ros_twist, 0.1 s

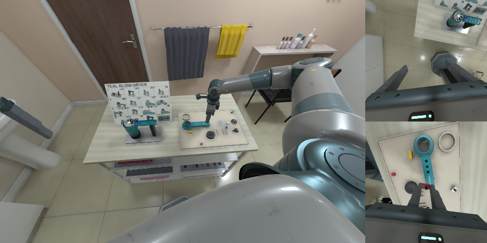R 531 -398 936, 0 0 -100, 79 -62 0, 27. L 464 328 1275, 0 0 -100, 0 -100 0, 128. Base. Head -24 52. Camera 124 -31 1582, 56 -25 -79, -40 -91 0

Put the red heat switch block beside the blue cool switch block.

right_twist: {linear: {x: 0.058, y: 0.218, z: 0.069}, angular: {x: -0.02, y: 0.01, z: 0.19}}
right_gripper: {position: 0.000}
left_twist: {linear: {x: 0.000, y: 0.000, z: 0.000}, angular: {x: 0.00, y: 0.00, z: 0.00}}
left_gripper: {position: 0.128}
cmd_vel: {linear: {x: 0.000, y: 0.000}, angular: {z: 0.00}}
head: {pan: 0.00, tilt: 0.00}
